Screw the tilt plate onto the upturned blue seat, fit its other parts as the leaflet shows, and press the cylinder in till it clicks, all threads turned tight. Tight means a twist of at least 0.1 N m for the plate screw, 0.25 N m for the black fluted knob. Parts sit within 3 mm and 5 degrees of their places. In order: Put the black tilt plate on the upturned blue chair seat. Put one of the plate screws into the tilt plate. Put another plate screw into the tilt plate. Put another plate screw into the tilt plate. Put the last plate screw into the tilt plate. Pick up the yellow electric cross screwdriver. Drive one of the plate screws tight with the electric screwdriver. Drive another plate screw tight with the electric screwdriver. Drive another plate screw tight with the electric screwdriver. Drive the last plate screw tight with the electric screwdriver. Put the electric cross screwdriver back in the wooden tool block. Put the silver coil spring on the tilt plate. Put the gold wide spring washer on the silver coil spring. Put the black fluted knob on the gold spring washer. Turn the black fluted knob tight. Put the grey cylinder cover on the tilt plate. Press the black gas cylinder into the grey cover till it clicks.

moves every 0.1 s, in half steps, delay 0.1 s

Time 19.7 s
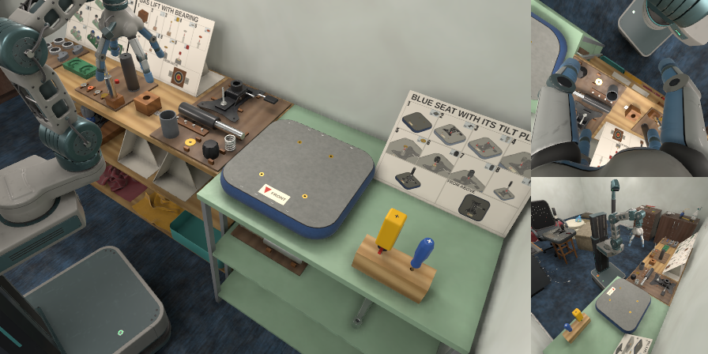C546 R411641492500600500431500573160t500407658i593500658m500593658r407500658e374600434

hold
R500494500
R500482500e500482500
R500466500e500464500
R500452500e501454502
R500446500e501456504
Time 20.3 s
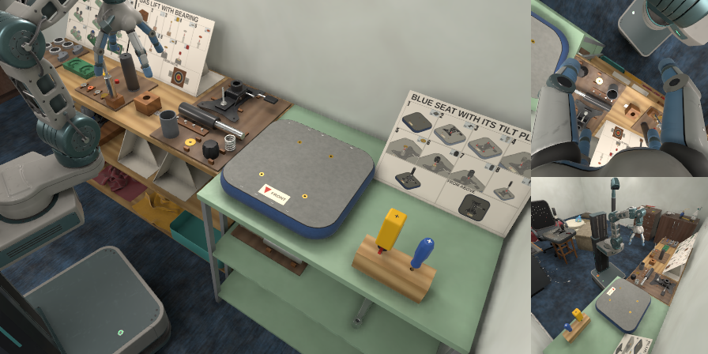C546 R411636492500600500431500573160t500407658i593500658m500593658r407500658e374596434

R500452500e501458502
R500458500e500458500
R500460500e499458498
R500466500e499458496
R500482500e499470496
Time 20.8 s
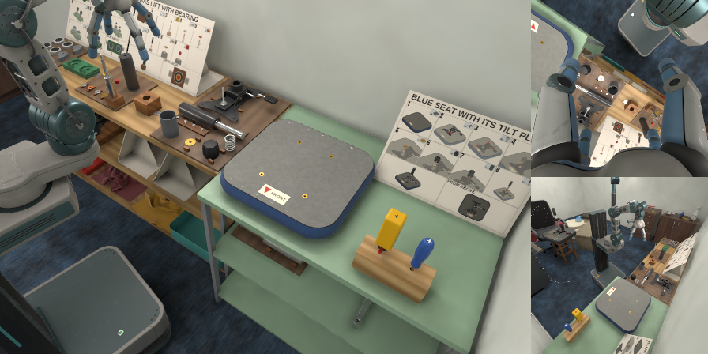C546 R411624492500600500431500573160t500407658i593500658m500593658r407500658e374585434

hold
hold
hold
hold
hold
B506500495
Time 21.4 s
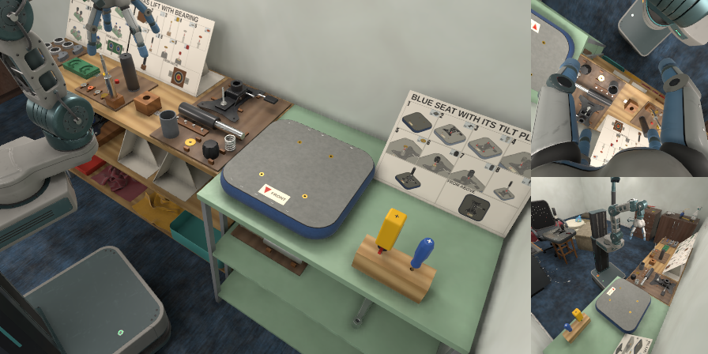C546 R411623492500600500431500573160t500407658i593500658m500593658r407500658e374581434

B519500485
B533499473
B545498464
R504500499 B553498458
B556498457
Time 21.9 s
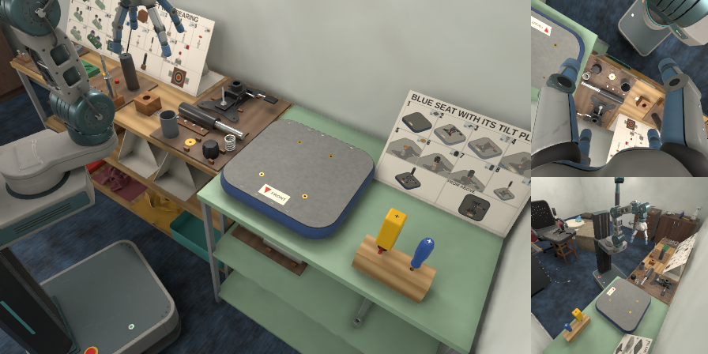C546 R430623495501600500438500579160t500407658i593500658m500593658r407500658e386581439

B555498458
B549498462
B538499471
B524499483
R494498500 B510500494
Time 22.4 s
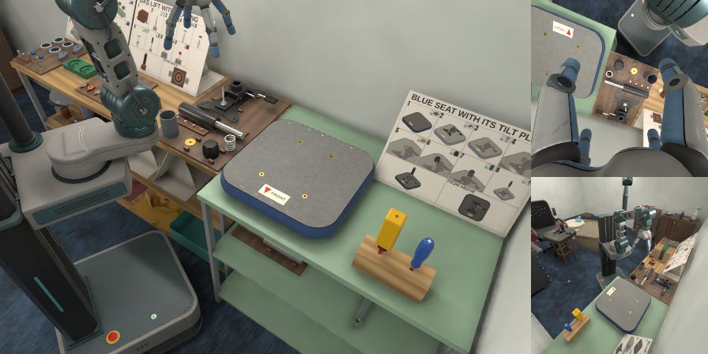C546 R462623497500600500450500586160t500407658i593500658m500593658r407500658e411581449

hold
hold
hold
hold
hold
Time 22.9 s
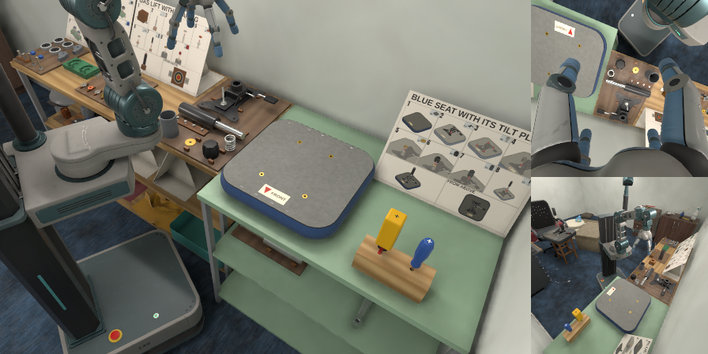C546 R463623497500600500450500587160t500407658i593500658m500593658r407500658e414581450

R501502504t500501500i499500500m500499500r501500500
R505520523500502500500t500512500i488500500m500488500r512500500
R509540548500506500500
R512558570500510500500t500511499i489500499m500489499r511500499
R516568583500510500500t500511499i490500499m500490499r510500499
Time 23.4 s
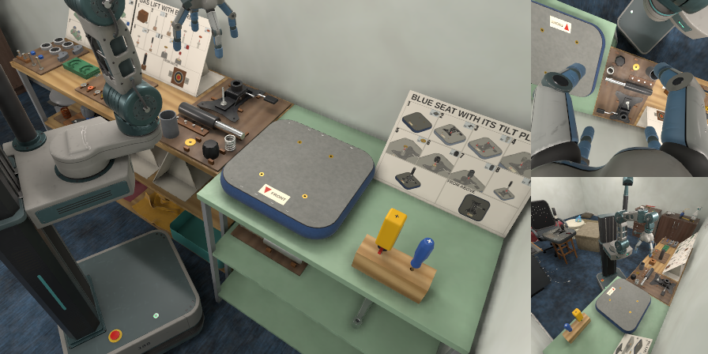C546 R464628504500600500453500588146t500418658i583500658m500583658r417500658e415581452

R519578593500512500500t500512500i489500500m500489500r511500500
R521582598502512499500t500513500i488500500m500488500r512500500
R519582601501512497500t500513500i488500500m500488500r512500500
R519582599501512497500t500512500i488500500m500488500r512500500
R519582599501512497500t500512500i488500500m500488500r512500500
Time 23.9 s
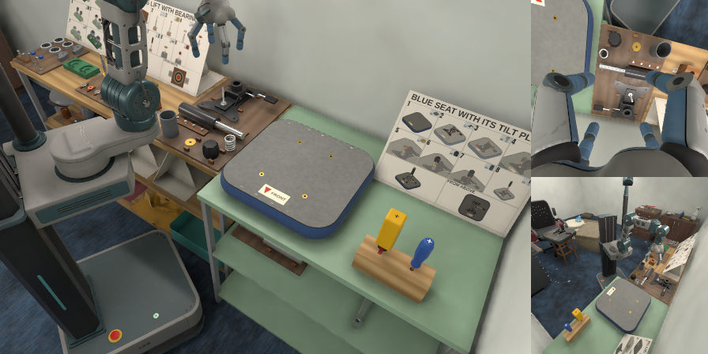C546 R469649529500600499462501593112t500436657i567500657m500567658r433500657e424581470

R521582600502512499500t500512500i488500500m500488500r512500500
R519582601502514499500t500511500i488500500m500488500r512500500
R519584601504512499500t500505500i489500500m500489500r511500500
R518580597503512497500t500504500i495500500m500495500r505500500
R520576590501512497500t500501500i499500500m500499500r501500500
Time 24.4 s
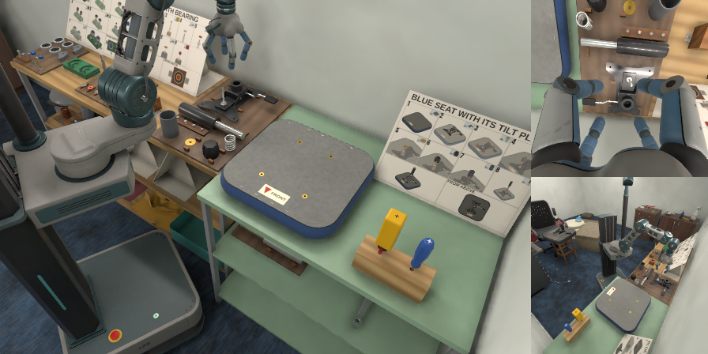C546 R474671555499600499473501596080t500451657i550500658m500550658r450500658e434590495

R518568582502510499500t500507499i491500498m500491498r509500498
R515560573504508499500t500501500i499500500m500499500r501500500
R513550561503508497500t500506499i489500498m500489498r511500498
R511540549501506497500t500497501i502500501m500502501r498500501
R505522530502504499500
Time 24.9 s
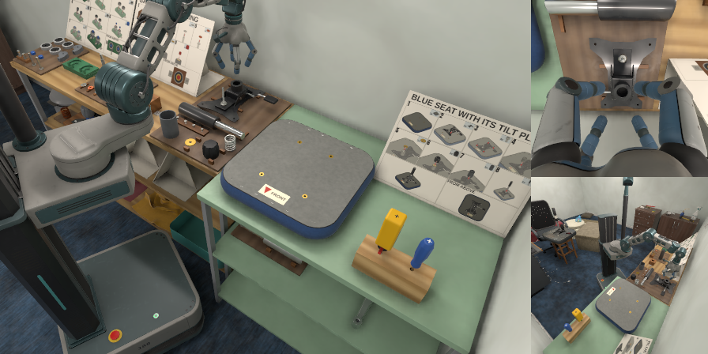C546 R477687574500600499481501598068t500456657i544500657m500544657r456500657e439607514

hold
R502498499
Rm500501500
hold
hold
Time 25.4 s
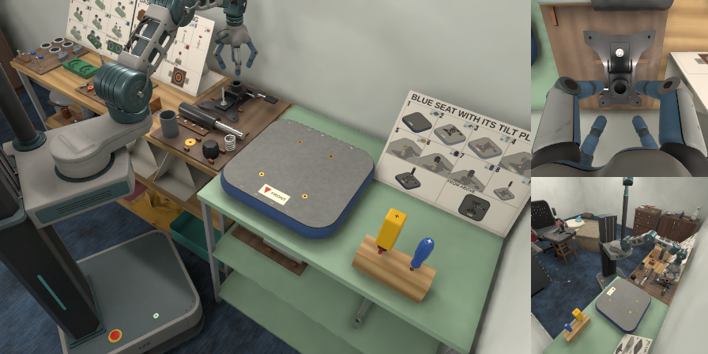C546 R478689577500600500482500598076t500453658i547500658m500547658r453500658e440611517

R500522500t500506500i494500500m500495500r506500500
R501548502500498500500
R499564503t500506500m500495500
R499566503t500504499i495500499m500495499r505500499
R499562503t500511497i485500496m500484496r515500496
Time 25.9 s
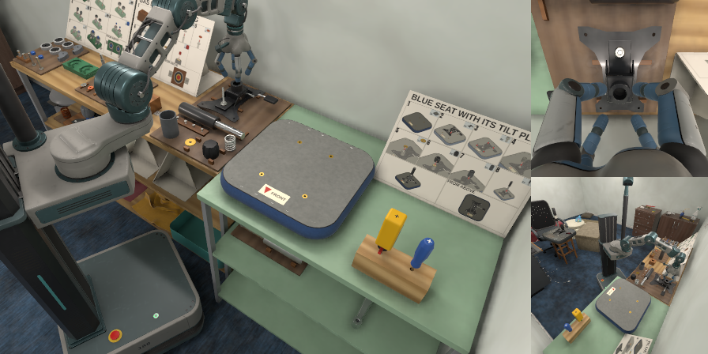C546 R478699577500600500482500598065t500459658i542500658m500543658r458500658e441614518

R501554502t500501500i499500500m500498500r501500500
R500542500t500498501
R500532500
R499518498
R502506499t500499500
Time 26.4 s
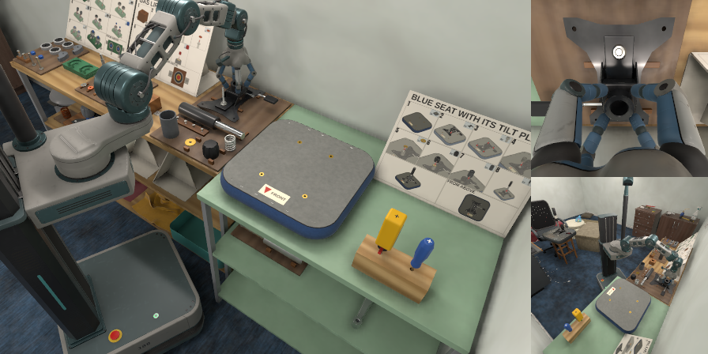C546 R478711577500600500482500598060t500461658i539500657m500539657r461500657e442619520

hold
Rt500506500i495500500m500495500r505500500
Rt500506500
Rt500506500i495500500m500495500r505500500
Rt500506500i495500500m500495500r505500500
